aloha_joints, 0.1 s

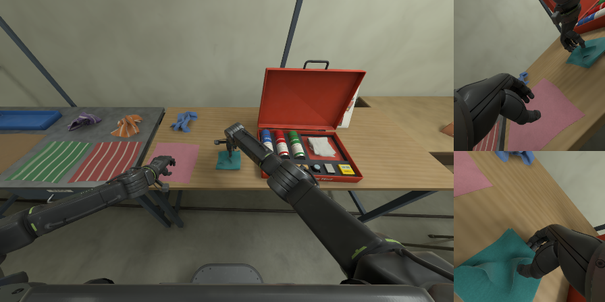R joints 57 -3 -52 37 28 -61 31, 649 -13 29, -20 -2 -98, 97 9 -21, 36, tips 12 15 104, 18 64 105, 3 63 105, -11 64 102, -23 66 92. L joints 31 67 -62 121 3 -44 71, 498 238 102, 34 -6 -94, -93 16 -34, 24, tips 13 -21 105, 18 -58 105, 3 -57 105, -10 -58 102, -23 -60 92. Torso joints 768. Base. Head 0 49. Camera 132 2 635, 66 0 -75, 0 -100 0
[0.544, 1.168, -1.077, 2.117, 0.059, -0.767, 1.248, 0.30, 0.013, -0.021, 0.105, 0.018, -0.058, 0.105, 0.003, -0.057, 0.105, -0.010, -0.058, 0.102, -0.023, -0.060, 0.092, 0.992, -0.060, -0.912, 0.652, 0.484, -1.072, 0.535, 0.44, 0.012, 0.015, 0.104, 0.018, 0.064, 0.105, 0.003, 0.063, 0.105, -0.011, 0.064, 0.102, -0.023, 0.066, 0.092, 0.768, 0.000, 0.000, 0.000, 0.002, 0.851]

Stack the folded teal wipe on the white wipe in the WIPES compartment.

[0.543, 1.168, -1.077, 2.116, 0.058, -0.766, 1.248, 0.31, 0.013, -0.020, 0.105, 0.018, -0.058, 0.105, 0.003, -0.058, 0.105, -0.010, -0.058, 0.102, -0.023, -0.060, 0.092, 1.004, -0.053, -0.953, 0.648, 0.520, -1.063, 0.548, 0.45, 0.012, 0.015, 0.105, 0.018, 0.064, 0.105, 0.004, 0.063, 0.105, -0.011, 0.064, 0.102, -0.024, 0.066, 0.091, 0.768, 0.000, 0.000, 0.000, 0.004, 0.850]
